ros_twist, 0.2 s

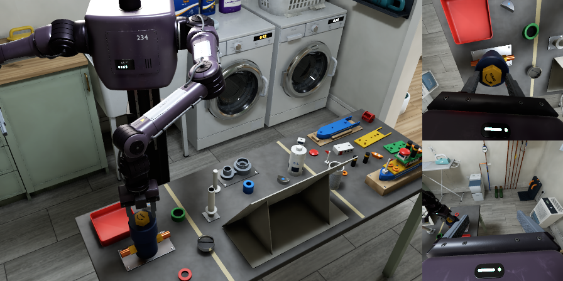R 511 -384 476, 78 35 -52, 41 -91 0, 110. L 548 1 176, 0 0 -100, -16 99 0, 58. Base. Camera 1372 110 1107, -78 9 -62, 11 99 1

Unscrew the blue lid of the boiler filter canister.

right_twist: {linear: {x: 0.003, y: -0.001, z: -0.002}, angular: {x: 0.00, y: 0.00, z: 0.00}}
right_gripper: {position: 0.110}
left_twist: {linear: {x: 0.002, y: -0.001, z: -0.002}, angular: {x: 0.01, y: 0.01, z: -1.41}}
left_gripper: {position: 0.058}
cmd_vel: {linear: {x: 0.000, y: 0.000}, angular: {z: 0.00}}
